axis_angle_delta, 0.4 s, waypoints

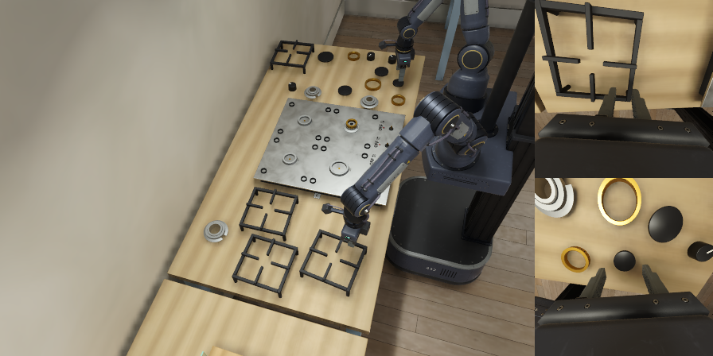R 326 -264 886, 0 1 -100, 29 -96 0, 63. L 320 595 919, 0 0 -100, -10 -99 0, 26. Base. Camera 201 1274 2180, 30 -53 -80, -93 -35 -12

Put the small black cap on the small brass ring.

right position: 0.0 -0.1 -5.2; rotation: -0.73 0.05 -0.68 0.7
left position: 0.0 0.0 0.0
